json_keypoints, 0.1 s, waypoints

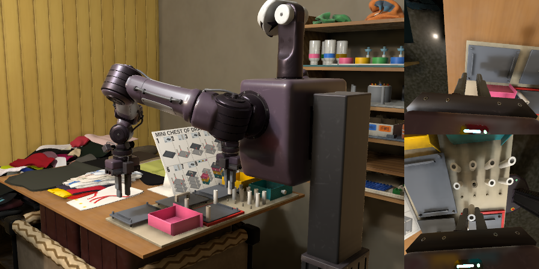R 444 -191 86, 0 0 -100, -100 0 0, 15. L 566 216 117, 0 0 -100, 0 -100 0, 22. Base. Camera -620 990 554, 71 -69 -17, -70 -72 0
{"right": {"points": [443.8, -191.4, 206.4, 461.5, -191.0, 86.4, 426.4, -190.9, 86.3]}, "left": {"points": [565.7, 215.6, 236.9, 565.5, 194.6, 116.9, 565.7, 236.9, 116.9]}, "base": [0.0, 0.0, 0.000]}

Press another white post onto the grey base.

{"right": {"points": [379.5, -149.8, 204.3, 389.5, -149.4, 84.3, 369.3, -149.2, 84.3]}, "left": {"points": [565.9, 215.6, 236.5, 566.0, 194.9, 116.5, 566.2, 237.2, 116.6]}, "base": [0.6, 0.3, 0.000]}
